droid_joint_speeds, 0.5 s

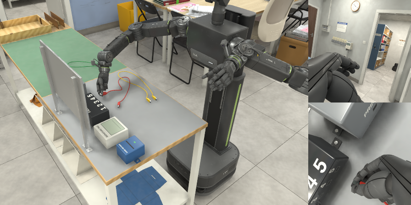R joints 66 59 -78 81 93 -50 113, 608 -287 55, 34 83 -43, 20 -51 -83, 6, tips 15 41 104, 19 57 106, 6 62 106, -8 32 49, -18 31 46. L joints -13 86 40 138 39 -67 120, 487 339 398, 81 -35 -46, -52 -79 -32, 81, tips 13 10 103, 18 -89 104, 3 -89 105, -11 -90 102, -24 -88 86. Torso joints 675. Base. Camera 1154 871 912, -50 -63 -60, -79 62 1

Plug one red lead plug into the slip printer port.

[0.08, 0.11, -0.17, 0.35, -0.73, 0.07, 0.14, 1.00, 0.000, 0.000, 0.000, 0.000, 0.000, 0.000, -0.006, -0.004, -0.003, 0.000, 0.000, 0.000, 0.000, 0.000, 0.000, 0.00, -0.01, 0.00, 0.00, -0.01, 0.00, 0.00, 0.00, 0.000, 0.000, 0.000, 0.000, 0.000, 0.000, 0.000, 0.000, 0.000, 0.000, 0.000, 0.000, 0.000, 0.000, 0.000, 0.002, 0.000, 0.000, 0.000]
